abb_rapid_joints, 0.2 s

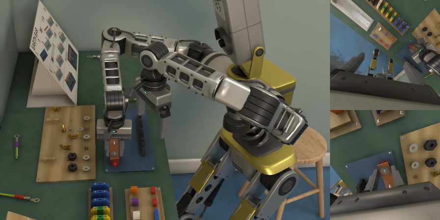R joints 99 43 -106 111 -88 79 6, 411 -163 52, 1 -1 -100, 87 -50 1, 34. L joints 132 19 -101 85 -51 97 -115, 401 46 312, 0 0 -100, 0 -100 0, 110. Torso joints 338. Base. Camera 999 986 1152, -46 -67 -58, -84 54 4
T_ROB_R: MoveAbsJ [98.9,43.2,-105.7,110.7,-87.8,79.2,6.4], vmax, fine, tool0;
T_ROB_R: g_MoveTo 33.8;
T_ROB_L: MoveAbsJ [131.7,18.6,-101.0,85.5,-51.1,96.6,-114.7], vmax, fine, tool0;
T_ROB_L: g_MoveTo 110.0;
Set_torso [337.8];
Set_base [0.0,0.0,0.0];

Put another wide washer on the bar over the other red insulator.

T_ROB_R: MoveAbsJ [101.6,43.6,-106.2,110.9,-85.6,79.8,5.2], vmax, fine, tool0;
T_ROB_L: MoveAbsJ [131.7,18.5,-101.0,85.4,-51.1,96.7,-114.7], vmax, fine, tool0;
